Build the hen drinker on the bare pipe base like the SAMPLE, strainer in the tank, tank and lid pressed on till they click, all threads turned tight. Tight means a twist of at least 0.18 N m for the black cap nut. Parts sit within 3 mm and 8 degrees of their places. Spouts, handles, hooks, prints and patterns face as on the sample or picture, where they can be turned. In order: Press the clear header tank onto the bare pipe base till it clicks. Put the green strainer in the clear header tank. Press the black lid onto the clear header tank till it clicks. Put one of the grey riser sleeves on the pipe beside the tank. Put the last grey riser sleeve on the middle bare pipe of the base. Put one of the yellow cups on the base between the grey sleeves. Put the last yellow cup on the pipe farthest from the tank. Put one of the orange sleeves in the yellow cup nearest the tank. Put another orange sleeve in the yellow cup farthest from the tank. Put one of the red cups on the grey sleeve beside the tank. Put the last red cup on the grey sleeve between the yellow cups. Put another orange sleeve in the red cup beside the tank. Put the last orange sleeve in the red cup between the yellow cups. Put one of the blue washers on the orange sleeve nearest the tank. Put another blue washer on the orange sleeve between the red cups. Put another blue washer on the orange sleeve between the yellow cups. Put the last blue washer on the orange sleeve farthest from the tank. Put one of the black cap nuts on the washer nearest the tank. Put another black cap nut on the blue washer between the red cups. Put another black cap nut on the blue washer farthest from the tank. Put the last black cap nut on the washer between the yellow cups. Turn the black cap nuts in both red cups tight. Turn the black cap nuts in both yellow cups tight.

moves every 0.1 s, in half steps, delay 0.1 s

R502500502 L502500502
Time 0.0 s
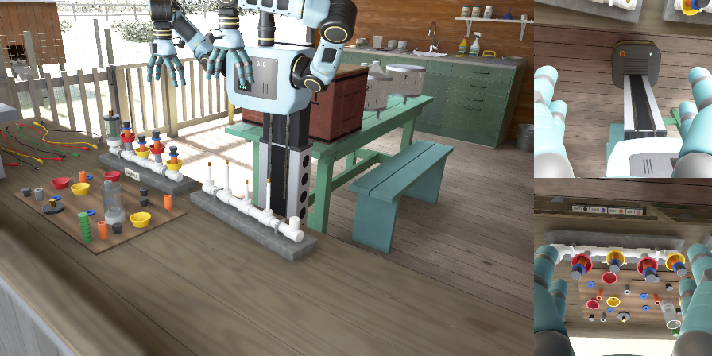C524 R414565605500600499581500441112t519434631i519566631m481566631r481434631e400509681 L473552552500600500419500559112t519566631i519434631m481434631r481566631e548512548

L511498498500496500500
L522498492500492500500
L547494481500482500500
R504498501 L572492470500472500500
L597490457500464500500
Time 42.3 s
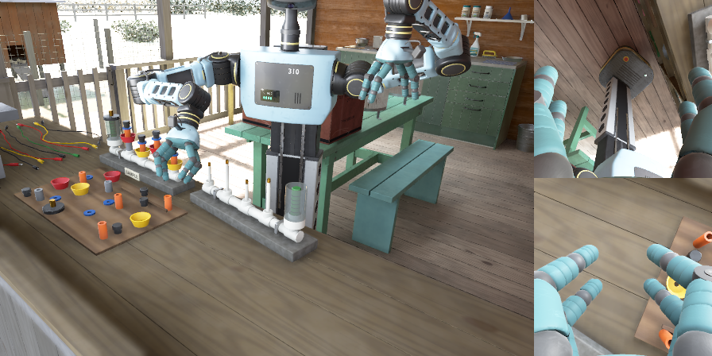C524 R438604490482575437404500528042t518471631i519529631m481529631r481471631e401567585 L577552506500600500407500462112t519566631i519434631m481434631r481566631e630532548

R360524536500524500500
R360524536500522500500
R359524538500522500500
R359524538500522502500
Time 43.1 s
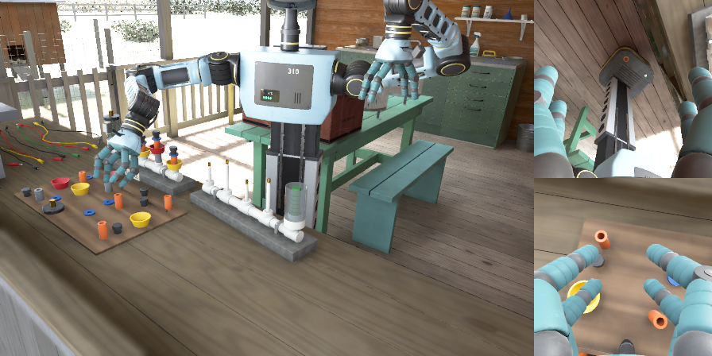C524 R396611499468575443413500549042t518471631i519529631m481529631r481471631e394566604 L577552506500600500407500462112t519566631i519434631m481434631r481566631e630532548

R360524536500524500500
R360524536500522502500
R361524538500522502500
R361528538500522502500
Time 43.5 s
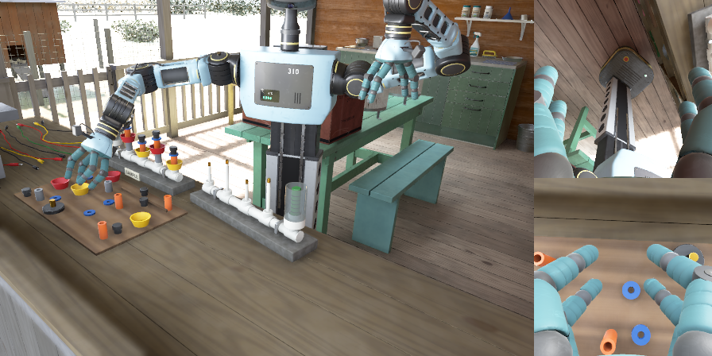C524 R374615504461576447420500560042t518471631i519529631m481529631r481471631e394565610 L577552506500600500407500462112t519566631i519434631m481434631r481566631e630532548

R367530538500522502500
R383534533500520502500e500502488
R404534527500518500500
R433532519
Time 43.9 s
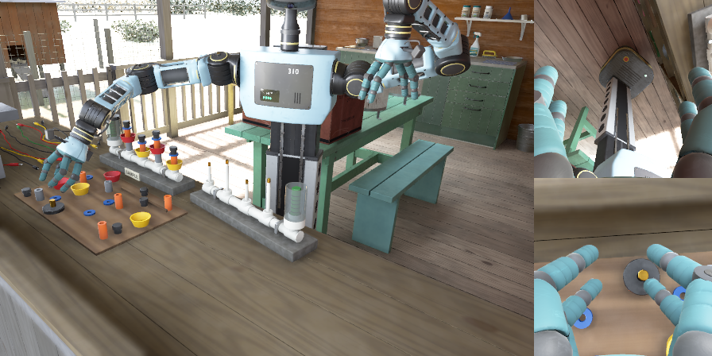C524 R353620510455576452427500569042t518471631i519529631m481529631r481471631e393566611 L577552506500600500407500463112t519566631i519434631m481434631r481566631e630532548

R459528512500508502500
R480518506500504502500
hold
R500502502
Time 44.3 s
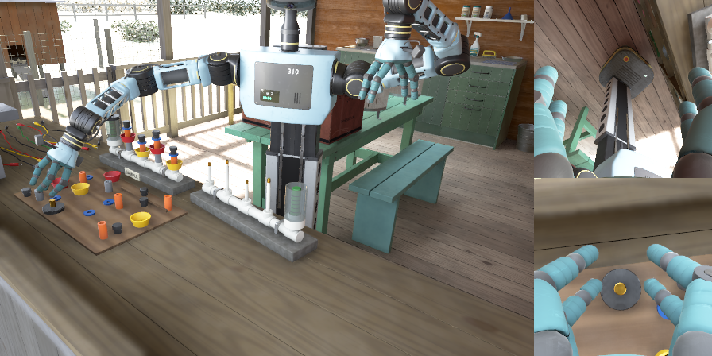C524 R345625512453575454430500572042t518471631i519529631m481529631r481471631e394567609 L577552506500600500407500462112t519566631i519434631m481434631r481566631e630532548

hold
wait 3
R504498501
R506498499
hold
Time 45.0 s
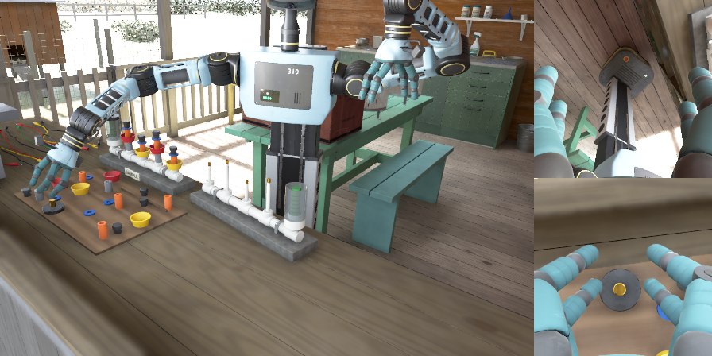C524 R345625512453575454430500572042t518471631i519529631m481529631r481471631e394567609 L577552506500600500407500463112t519566631i519434631m481434631r481566631e630532548

hold
hold
hold
R504520503t500510500i500490500m500491500r500509500
R507542504t500512500i500488500m500489500r500512500
